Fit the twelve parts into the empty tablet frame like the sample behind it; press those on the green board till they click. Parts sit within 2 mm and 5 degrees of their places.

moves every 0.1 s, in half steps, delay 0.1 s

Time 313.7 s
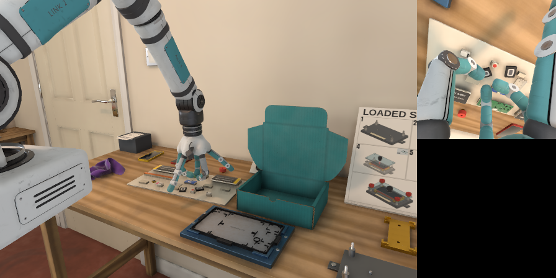C516 R485597475501600501446500584018t500483632i609465633m510514632r490514633l388464630e451457413

R494514506
hold
hold
hold
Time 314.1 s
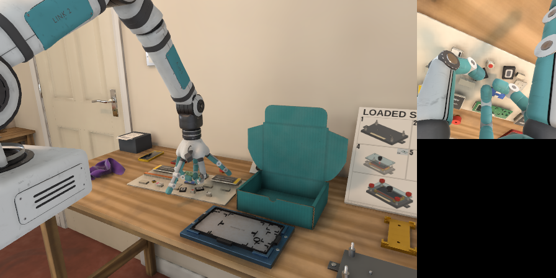C516 R484600476500600500446501584018t500483632i609465633m510514632r490514633l388464630e451462416

hold
R501500497
R503500497
hold
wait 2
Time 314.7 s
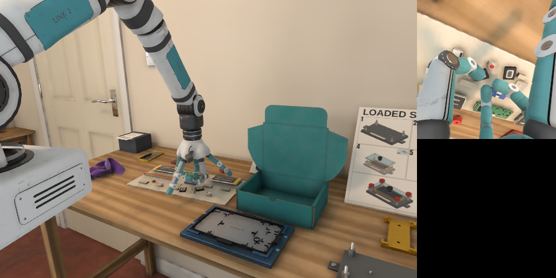C516 R484600476500600500446500584018t500483632i609465633m510514632r490514633l388464630e452462416

R493512492
R485526488501500502500
R486528490
R494520496
R499514496
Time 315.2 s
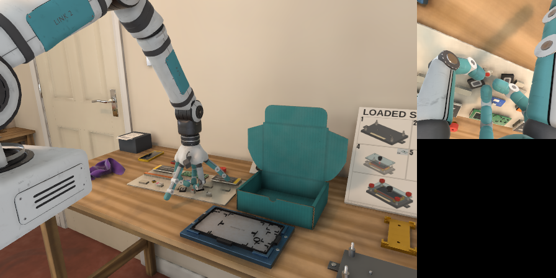C516 R482605475500600500446500584018t500483632i609465633m510514632r490514633l388464630e452463417

R499508498
R499502498
hold
R501498497t500502500m499499500r501499500
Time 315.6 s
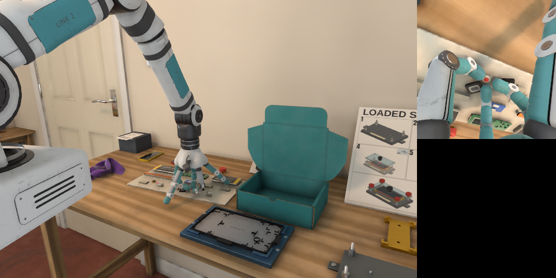C516 R482607475499600500446500584018t500483632i609465633m510514632r490514633l388464630e452465418

Rt500505500m497496500r503496500
hold
Rt500505500m497496500r503496500
Rt500501499m499499499r501499499
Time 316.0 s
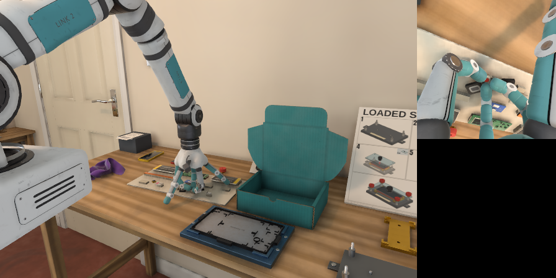C516 R482607475500600500446500584010t500487632i609465633m508511633r492510633l388464630e452465418

Rt500502499i502499498m499499499r501499499l504501503
Rt500500501i504499496m499500500r501500500l500499500
Rt500501499i503499497m499499499r501499499l501500501
Rt500501499i501500499l503501503
Rt500501499m499499499
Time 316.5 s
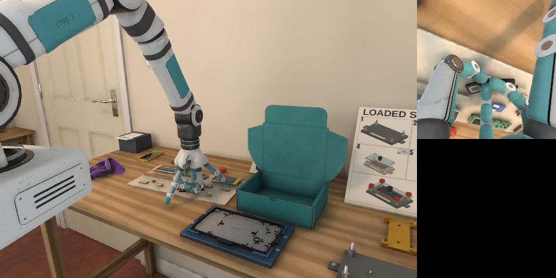C516 R482607475500600500446500584007t500489632i609465633m507510632r493509632l388464630e452465418

Ri500500499l504501503
Ri501500499
R499492498l502501501
R501482497l503501502
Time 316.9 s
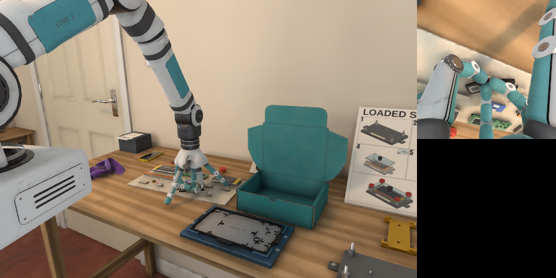C516 R482607475500600500446500584007t500489632i605466636m507509632r493509632l393465634e452465418

R504468492502500499500i503499498
R507456485504500499500
R517442469512500492500
R529432450523502486500
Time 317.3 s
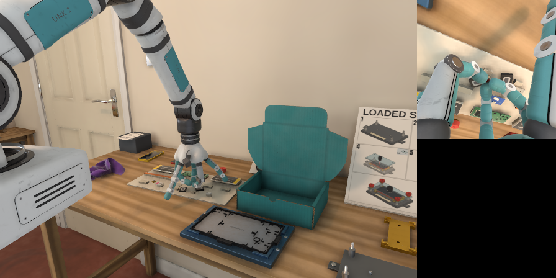C516 R483601473500600501446499584007t500489632i606466635m507509632r493509632l396466636e451460415

R542434426533502478500
R553446409535504473500
R560462400522504479500
R564476399506504487500i499500500
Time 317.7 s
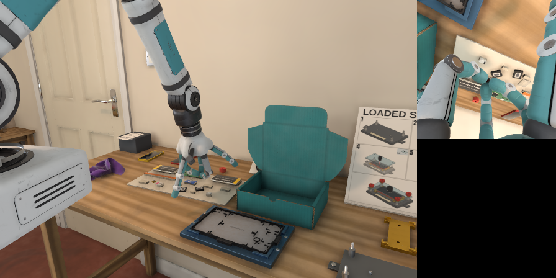C516 R492588459516596523446489584007t500489632i608465634m507509632r493509632l396466636e450443398

R566488398497506492500
R565498396494506496500i498500501
R565508396492506496500i497501502
R565518396488506502500
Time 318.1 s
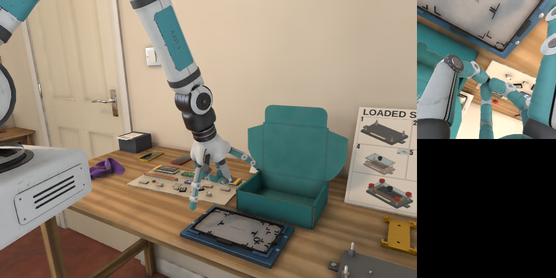C516 R506584437523594524449491585007t500489632i606466635m507509632r493509632l396466636e454438387

R565530401480504516500
R565540407474504528500
R553548422475502530500
R540550439480502526500
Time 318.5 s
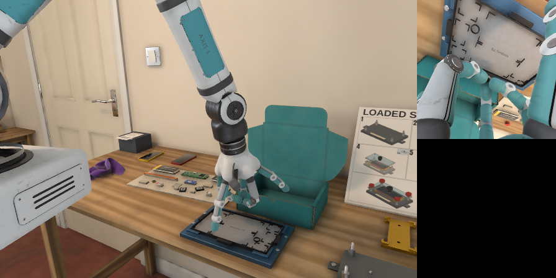C516 R520591416513599510452497588007t500489632i604466636m507509632r493509632l396466636e466443381

R525544462489502517500
R512532479494500506500
R503516490
hold
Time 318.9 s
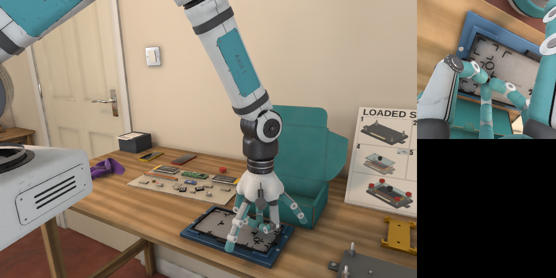C516 R526601406499600500453499588007t500489632i604466636m507509632r493509632l396466636e477452381

hold
hold
hold
hold
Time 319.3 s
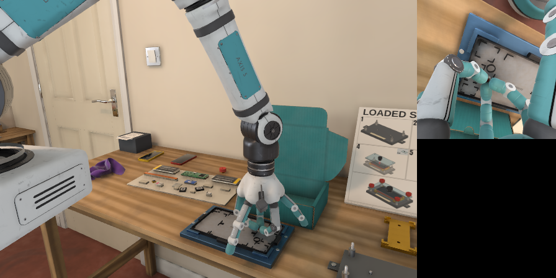C516 R526601406500600500453500588007t500489632i604466636m507509632r493509632l396466636e477453381

R496498499
hold
hold
hold
R492504496
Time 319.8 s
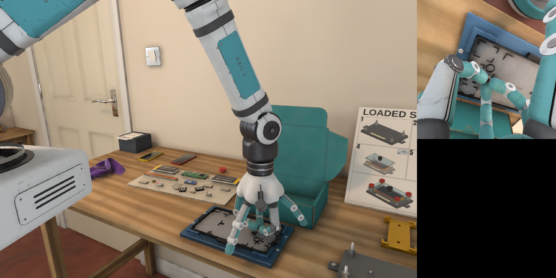C516 R526601406500600500453500588007t500489632i604466636m507509632r493509632l396466636e477453381

R487512494
R489518493
R494516496
R497512497
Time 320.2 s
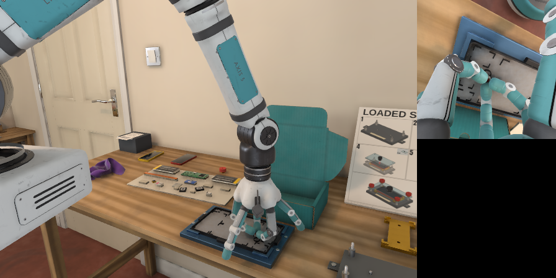C516 R524605405500600500453500588007t500489632i604466636m507509632r493509632l396466636e478454382

R499508498
R499504498
hold
R497500499
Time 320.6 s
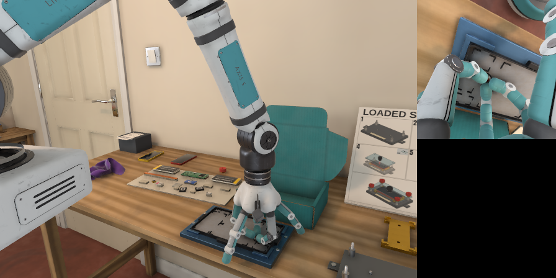C516 R524606405500600500453500588007t500489632i604466636m507509632r493509632l396466636e479455382

hold
hold
hold
R499496498
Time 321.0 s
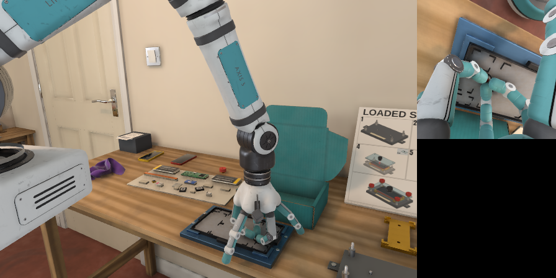C516 R524607405500600500453500588007t500489632i604466636m507509632r493509632l396466636e479455382

R499494498502502499500
R499498498
R497502499
R497502499
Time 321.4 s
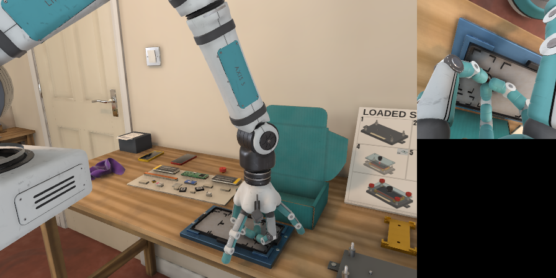C516 R524606405500600500454500589007t500489632i604466636m507509632r493509632l396466636e479455382

hold
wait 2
Rt500501500
Rt500499500m500501500r500501500
Rm501501500r499501500
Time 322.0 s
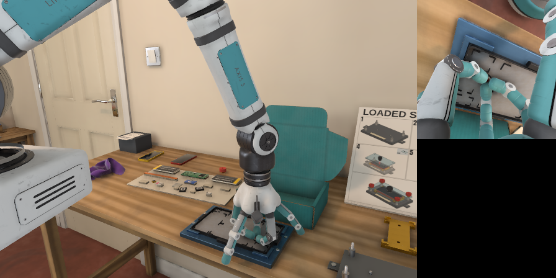C516 R524607405500600500454500589007t500489632i604466636m507509632r493509632l396466636e479455382

Rt500498500
Rt500496500i504499497m501502500r499502500l496499497
Ri505498497
Rl496499497
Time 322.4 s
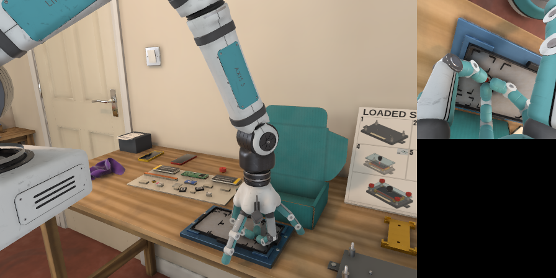C516 R524607405500600500454500589010t500487632i604466636m508510632r492510632l396466636e479455382

hold
R499494498
R499488498
R503482501i501500498r500501500l498499498
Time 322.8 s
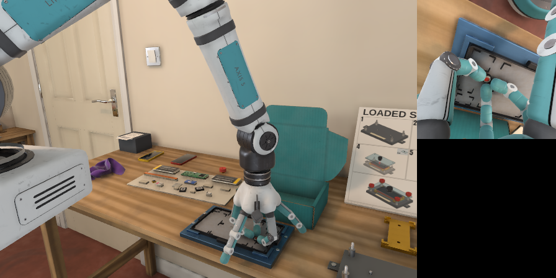C516 R524606405500600500454500589014t500485632i609465633m508512632r491511632l392465633e479455382

R505482502i503499497l497499497
R504488501m501501501l496499497
Ri503499497
hold
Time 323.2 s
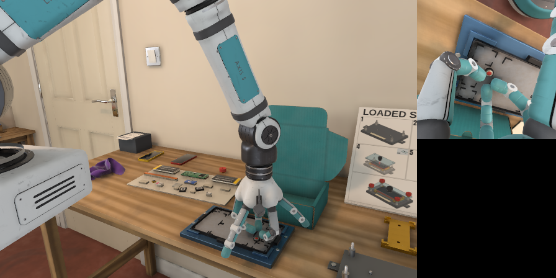C516 R525603405500600500454500589014t500485632i611464631m509512632r491512632l388464630e478454381

Ri502500499r500500501
R498496501t500498501m501501500r499502501
R494480506
R489460517501498497500r499501500l500500499
R478444535506496492500m500501500
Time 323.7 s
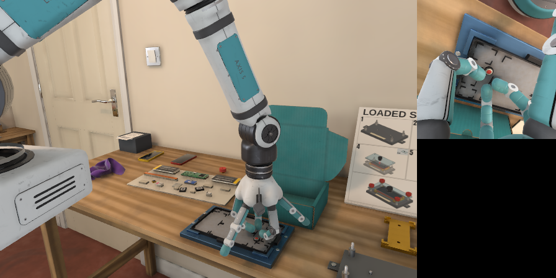C516 R525602406500600500454500589017t500483633i613464629m510513633r491513633l388464630e477453381

R466438554511494483500
R453444578518490472500l498499498
R444456594525484468500l498499498
R442466601522480473500
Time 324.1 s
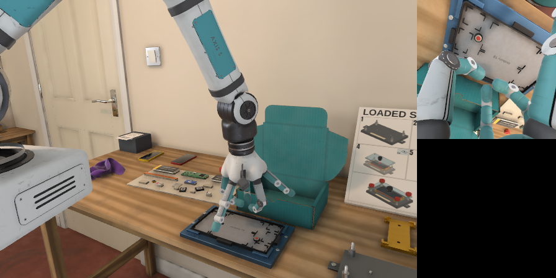C516 R519590418513599509449499586018t500483633i613464629m510514633r490513633l391465633e465442383

R443476603515476482500l496499496
R442484607508472493500
R442492607504472499500
R443500609502472499500l498499498
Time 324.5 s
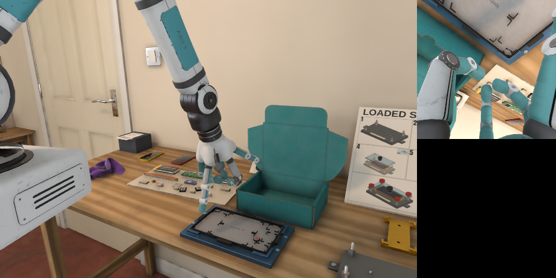C516 R507584442524594524434498575018t500483633i613464629m510514633r490513633l390465632e454439389

R443504609499470498500
R442510607496472501500
R444516605490474508500l496499496
R449526601479478514500
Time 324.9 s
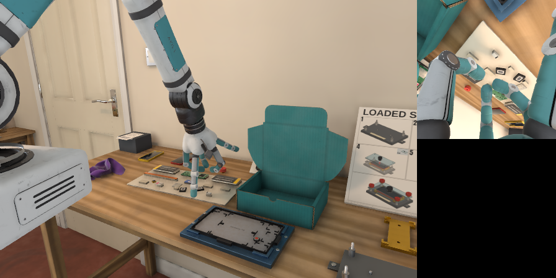C516 R494585466519595527420499560018t500483633i613464629m510514633r490513633l391464632e449443400

R455530594470482517500
R461536582470488517500
R465542570474492516500
R475540549482494510500
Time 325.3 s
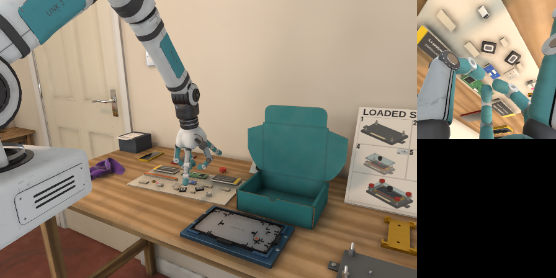C516 R483593487505599509412500548018t500483633i613464629m510514633r490513633l390465632e448459416

R485532531493498505500
R494516513
R499504503
hold
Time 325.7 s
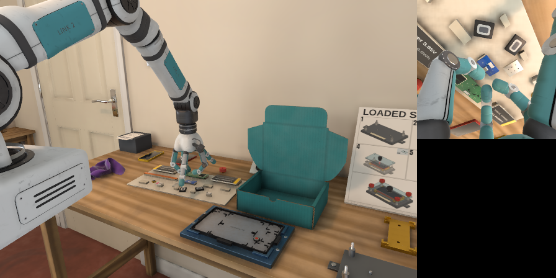C516 R479600495500600500411500546018t500483633i613464629m510514633r490513633l390465632e448471423

hold
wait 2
R501498497
R503498497
hold
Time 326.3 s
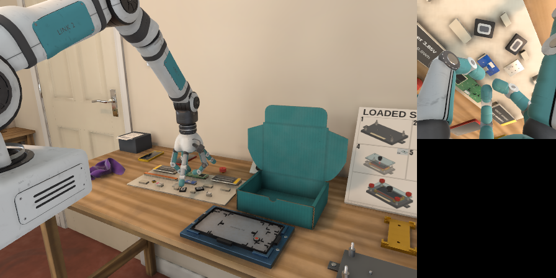C516 R479600495500600501411500546018t500483633i613464629m510514633r490513633l390465632e448471423

hold
R496514489500498500500
R491528480498496501500
R492528484
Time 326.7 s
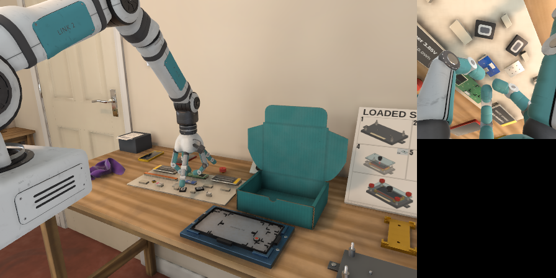C516 R479601494500600501411500546018t500483633i613464629m510514633r490513633l390465632e448471423

R495520493500498500500
R499514496
R501508497
R501502497
